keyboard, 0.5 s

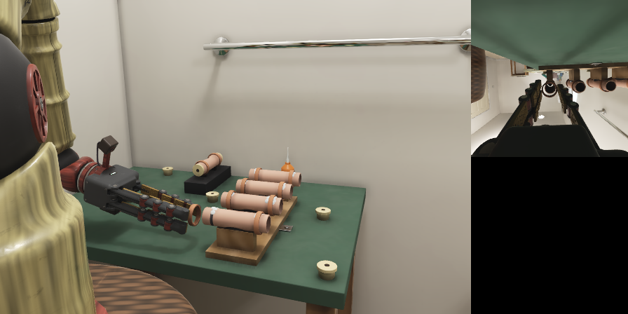R -98 274 657, 91 23 -35, 36 0 93, 36. Camera 336, -1 26 97, 100 2 0

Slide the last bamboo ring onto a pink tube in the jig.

> d2 x9
